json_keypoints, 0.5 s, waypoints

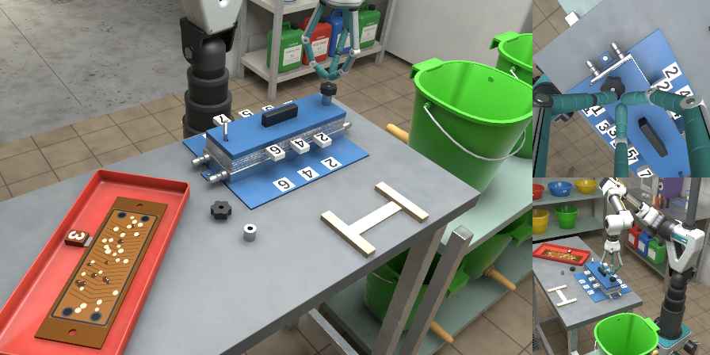R 492 -107 142, 0 0 -100, 29 -96 0, 5, tips 0 -12 196, 6 3 194, -7 4 195. Base. Camera 987 -840 587, -51 58 -63, 72 69 7
{"arm": {"points": [491.9, -107.1, 262.0, 488.3, -94.9, 142.0, 495.7, -119.0, 142.0], "thumb": [0.0, -12.4, 195.8], "index": [6.0, 3.4, 194.5], "middle": [-6.8, 4.0, 194.9]}, "base": [0.0, 0.0, 0.000]}

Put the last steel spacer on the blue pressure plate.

{"arm": {"points": [528.4, -208.1, 249.0, 503.8, -201.7, 129.0, 553.0, -214.7, 129.0], "thumb": [0.0, -21.5, 199.4], "index": [18.6, 11.2, 199.6], "middle": [-19.2, 10.9, 199.4]}, "base": [-0.1, 0.0, 0.000]}
